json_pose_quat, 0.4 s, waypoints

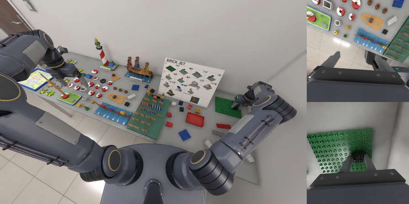R 501 -623 29, 1 0 -100, -28 -96 0, 40. L 415 453 308, 0 0 -100, 0 -100 0, 110. Base. Camera 44 3 716, 56 3 -83, 6 -100 0
{"right": {"position": [0.501, -0.623, 0.029], "rotation": [0.001, -0.990, 0.140, -0.004], "gripper": 0.040}, "left": {"position": [0.415, 0.453, 0.308], "rotation": [0.001, -1.000, 0.000, 0.001], "gripper": 0.110}, "base": [0.000, 0.000, 0.000]}

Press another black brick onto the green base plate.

{"right": {"position": [0.501, -0.615, 0.046]}, "left": {"rotation": [0.000, -1.000, 0.000, 0.001]}}
